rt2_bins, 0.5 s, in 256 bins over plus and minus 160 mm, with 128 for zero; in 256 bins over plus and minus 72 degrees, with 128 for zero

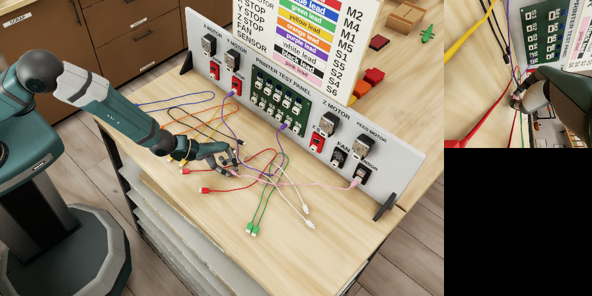R 531 524 16, 64 13 -76, 14 95 28, 2, tips 14 36 123, 15 62 125, 7 45 63. Base. Camera 1023 33 1009, -45 42 -78, 69 73 -1

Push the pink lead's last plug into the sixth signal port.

0 128 128 128 128 128 128 240 128 127 127 128 128 128 128 128 128 128 128 128
